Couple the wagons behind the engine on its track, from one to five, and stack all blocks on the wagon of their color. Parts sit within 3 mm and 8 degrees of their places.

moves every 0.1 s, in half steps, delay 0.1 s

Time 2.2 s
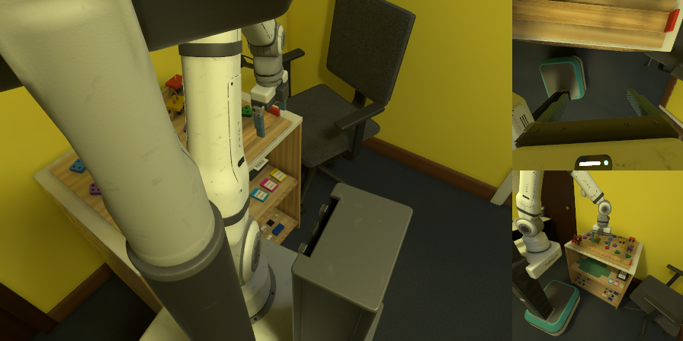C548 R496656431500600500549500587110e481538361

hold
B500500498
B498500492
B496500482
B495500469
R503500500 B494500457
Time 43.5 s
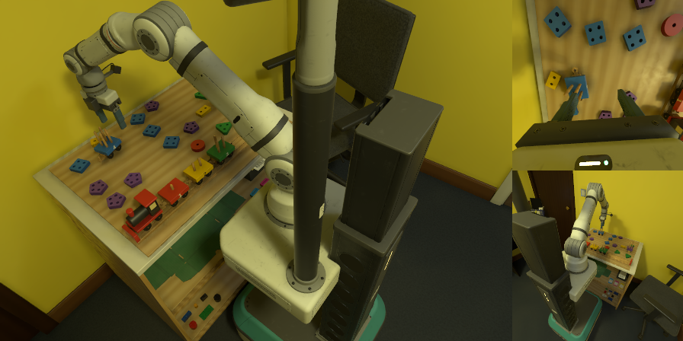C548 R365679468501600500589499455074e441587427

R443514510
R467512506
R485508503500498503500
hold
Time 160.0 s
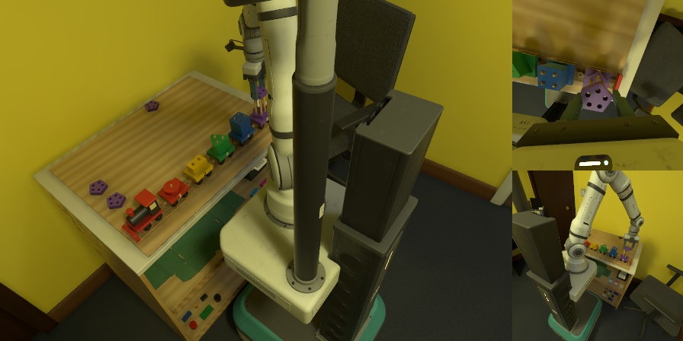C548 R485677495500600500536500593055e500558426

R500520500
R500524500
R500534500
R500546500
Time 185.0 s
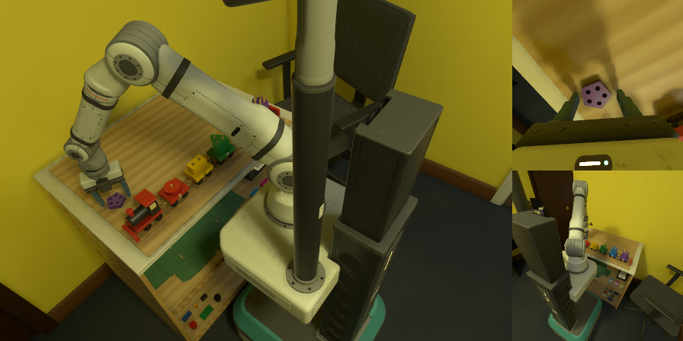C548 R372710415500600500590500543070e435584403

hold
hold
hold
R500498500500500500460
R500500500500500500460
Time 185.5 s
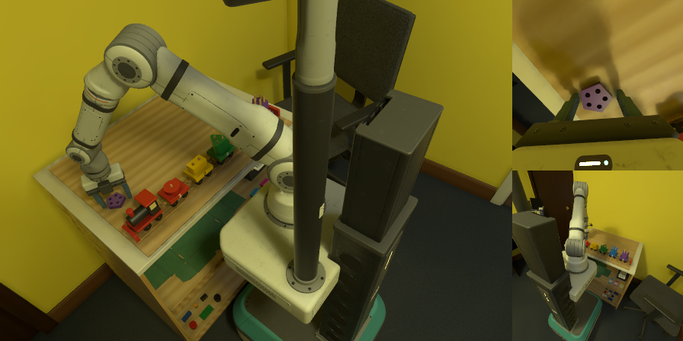C548 R372712415500600500590500543070e434585404

R500500500500500500460
R500500500500500500460
R500498500500500500460
R501498498500500500490
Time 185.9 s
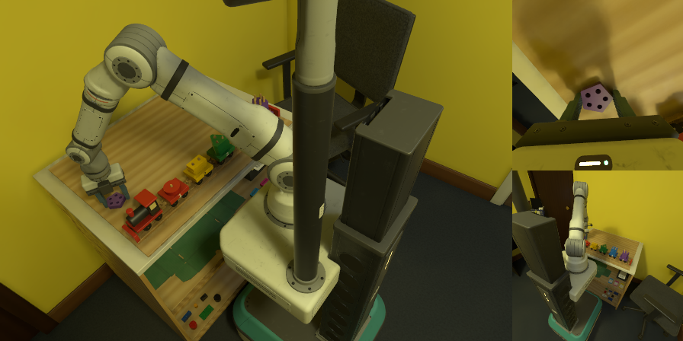C548 R372712415500600500590500543055e434585404

R500484500500500500490
R502458501500500500490
R514430509
R532412521500504500500
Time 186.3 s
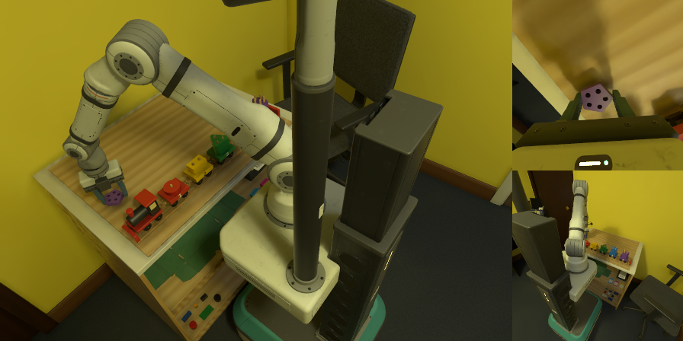C548 R372707415500600500590500543055e436583403

R555414537500506500500
R575430551498510499500
R587452558500510497500
R590468563501512498500
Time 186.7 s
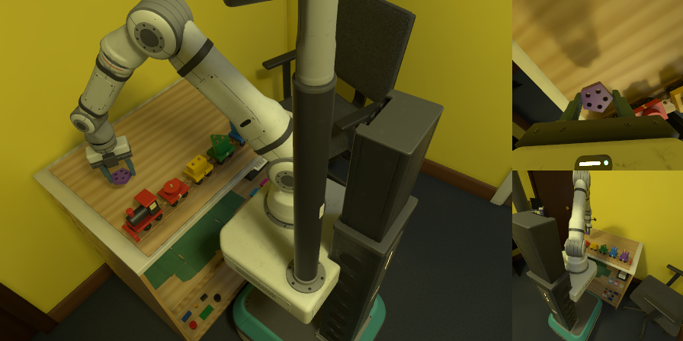C548 R384691423499600499593501538055e449572405

R595478564501512498500
R598484567500512500500
R598486567500512500500
R596486566501512498500
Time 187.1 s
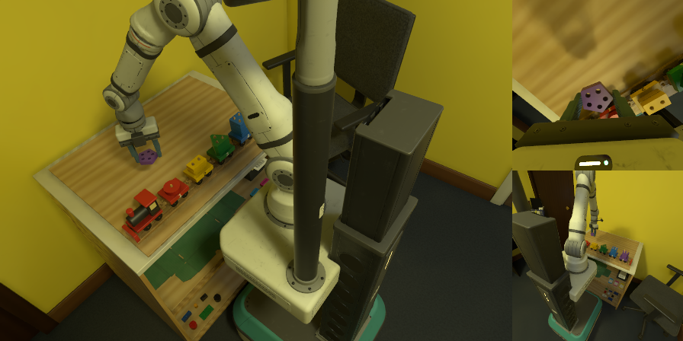C548 R404687437499600499595501530055e463564409

R596486566501512498500
R598486567501512498500
R598486567501512498500
R598484567501512498500
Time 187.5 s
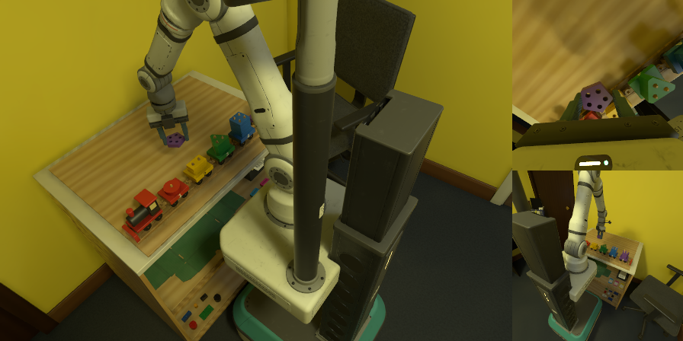C548 R423684451499600500598501521055e475559412

R596484566501512498500
R597486568501512498500
R598486567500510497500
R598486567500510497500
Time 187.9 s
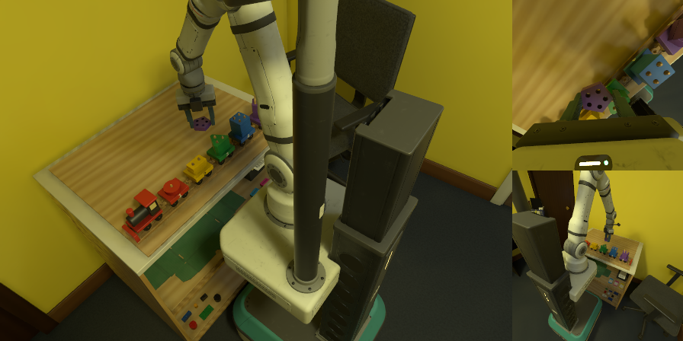C548 R443681464499600500599501513055e486557414

R598486567501512498500
R597486568501512498500
R597486568500512500500
R597488568500512500500
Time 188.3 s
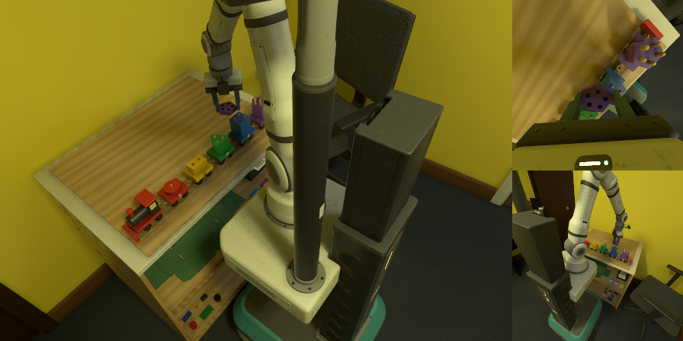C548 R463678478500600500600500505055e493556417

R593490566501512498500
R586494560501510498500
R569500548501508498500
R545508534501506498500
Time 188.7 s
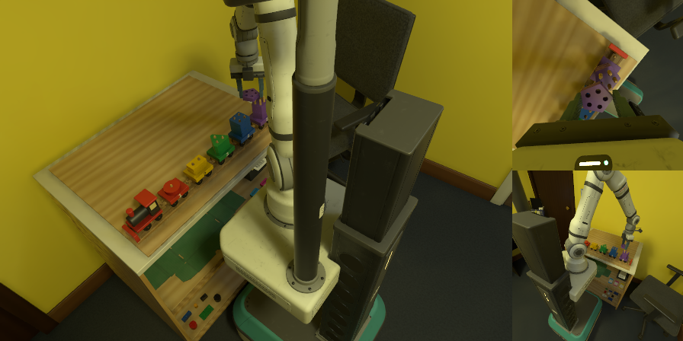C548 R481676491499600500600501497055e499557422

R523508519
R509506508
hold
hold
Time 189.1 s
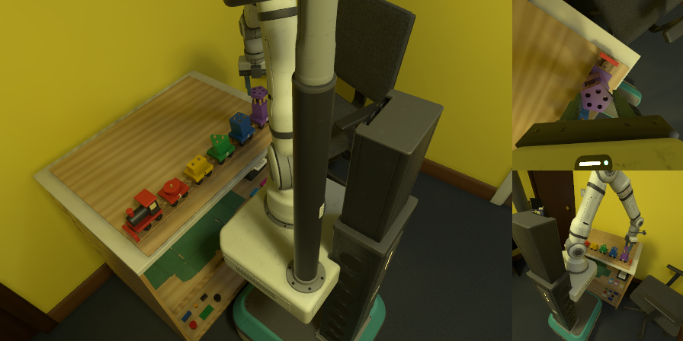C548 R486678494500600500600500495055e501558425

hold
R497506500
R497514500
R498522499
R500524500
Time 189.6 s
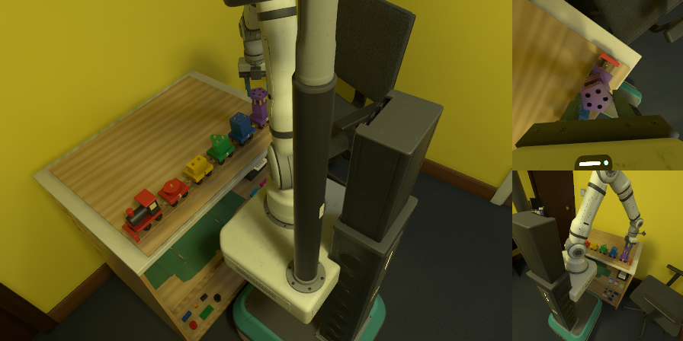C548 R486679494500600500600500495055e500558427

R500526500
R500526500
R500516500
hold
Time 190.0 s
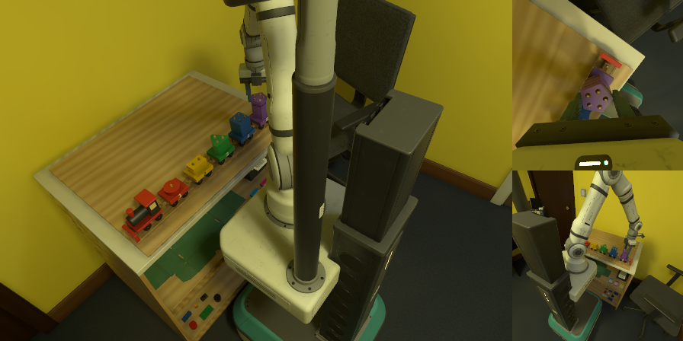C548 R486685494500600500600500495055e500560430

hold
R500500500500500500521
hold
hold
hold
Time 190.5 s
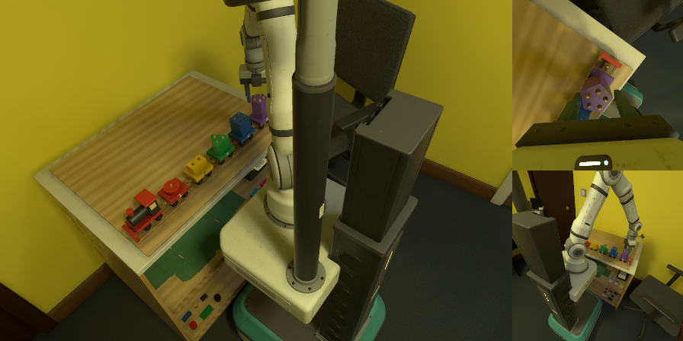C548 R486685494500600500600500495065e499560430

hold
hold
R500496500
R499474502
R493448505
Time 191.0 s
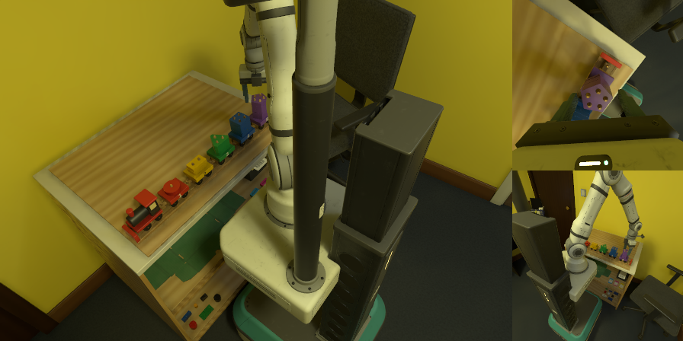C548 R486684494500600500600500495076e499560430

R475428521
R454426537
R440440552
R438458550
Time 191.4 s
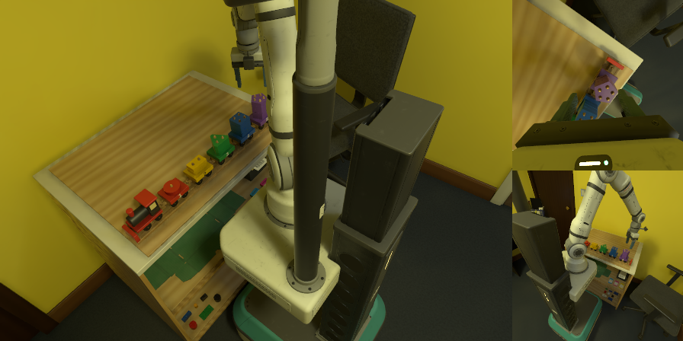C548 R479670499500600500600500495076e499558426

R453476539
R469486526
R486492511
hold
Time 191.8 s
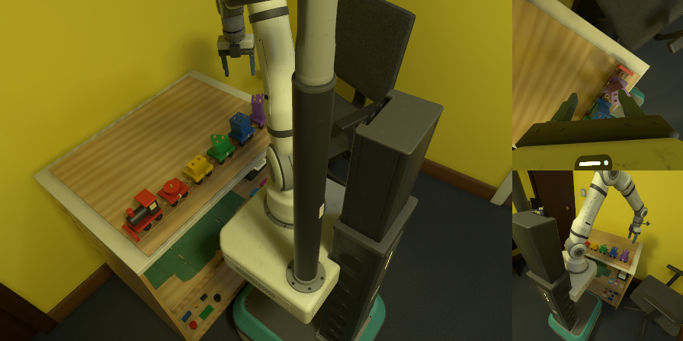C548 R470665507500600500600500495076e495561430

hold
hold
hold
hold
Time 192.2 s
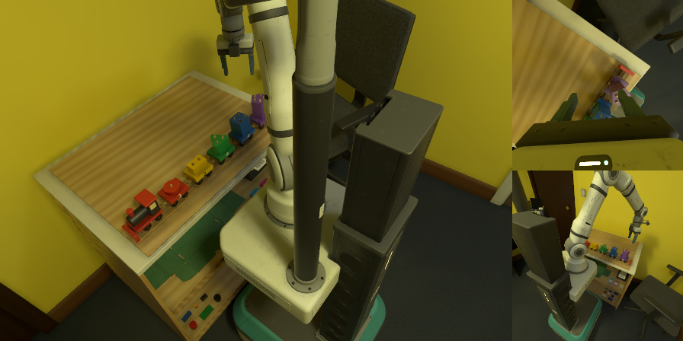C548 R470665507500600500600500495076e495561430

hold
hold
hold
hold
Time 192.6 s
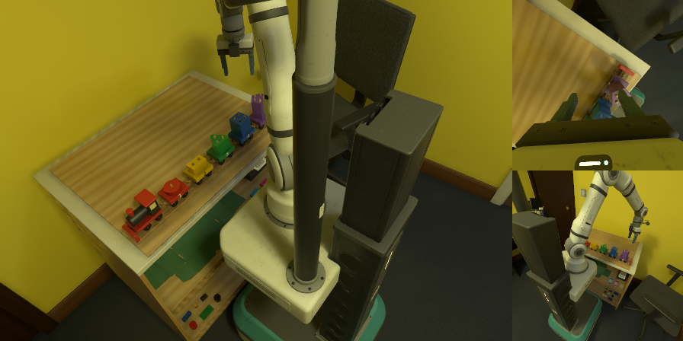C548 R470665507500600500600500495076e495561430

done
